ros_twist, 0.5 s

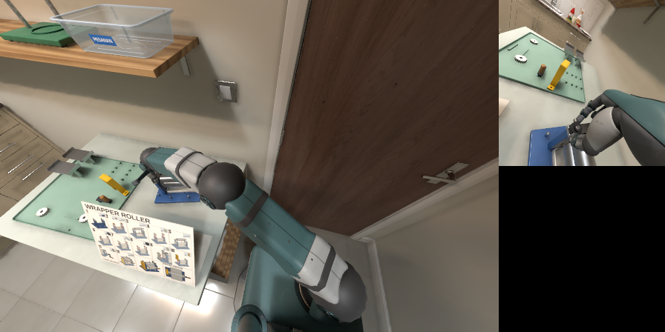R 321 702 159, -7 4 -100, 47 88 0, 12, tips 15 29 123, 19 68 125, 6 45 63. Base. Camera 12 189 803, 59 13 -80, 21 -98 0

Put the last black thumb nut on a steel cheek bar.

twist: {linear: {x: -0.002, y: -0.001, z: -0.001}, angular: {x: -0.16, y: -0.70, z: 0.95}}
gripper: {position: 0.017}
thumb: {thumb_x: -0.001, thumb_y: -0.010, thumb_z: 0.001}
index: {index_x: -0.006, index_y: 0.002, index_z: 0.000}
middle: {middle_x: 0.000, middle_y: -0.001, middle_z: 0.017}
cmd_vel: {linear: {x: 0.000, y: 0.000}, angular: {z: 0.000}}
